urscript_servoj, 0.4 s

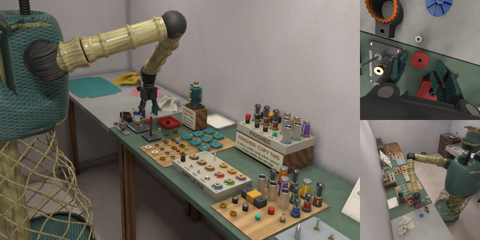R joints 110 21 47 113 96 51 -8, 629 -20 53, -1 0 -100, 100 -1 -1, 64. Torso joints 696. Base. Camera -320 -1737 819, 52 77 -38, 83 -55 2
servoj([1.9122, 0.3721, 0.8179, 1.9641, 1.6812, 0.8843, -0.1372])
rq_move(110)
set_torso([0.696])
set_base([0.000, 0.000, 0.0000])

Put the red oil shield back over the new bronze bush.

servoj([1.8935, 0.3678, 0.8085, 1.9593, 1.6511, 0.8682, -0.1203])
set_base([0.000, 0.000, 0.0004])
